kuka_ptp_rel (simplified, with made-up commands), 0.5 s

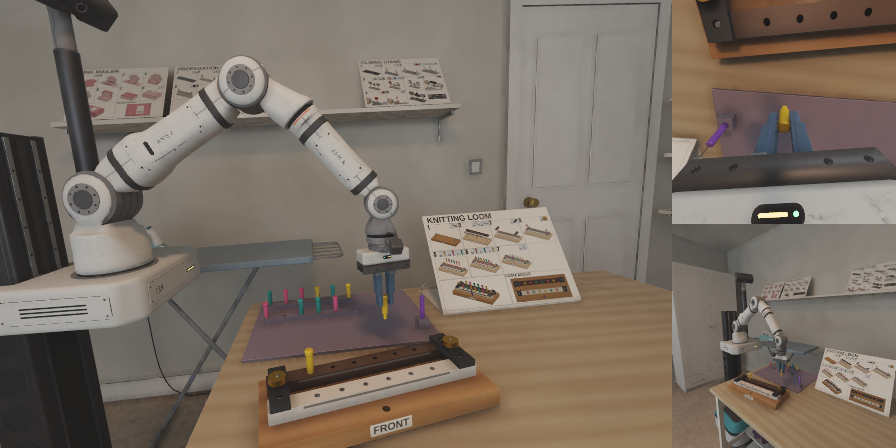R joints 3 53 87 0 40 74, 668 -29 121, 0 0 -100, -98 -22 0, 14. Torso joints 604. Base. Camera 550 -695 406, 2 99 -15, 100 -3 -6

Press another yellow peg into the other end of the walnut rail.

PTP_REL {A1 8.06, A2 4.70, A3 -11.58, A4 0.02, A5 6.86, A6 -8.10}
GRIP(0.5)
